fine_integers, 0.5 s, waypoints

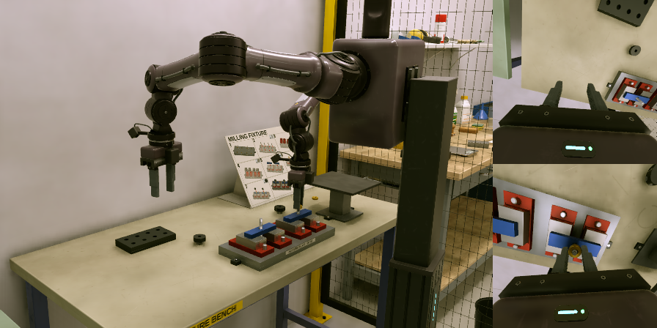R 301 -87 965, 0 0 -100, 17 -99 0, 25. L 462 392 1108, 0 0 -100, 0 -100 0, 48. Base. Camera -382 1336 1500, 51 -82 -25, -85 -53 1
30114,-8672,96489,-31270,-2610,25,2479,46180,39205,110811,-31389,42,9,4787,0,0,0

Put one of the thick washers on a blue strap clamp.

30099,-8715,95322,-31271,-2617,8,0,46191,39197,110808,-31375,45,8,4787,-5,5,3
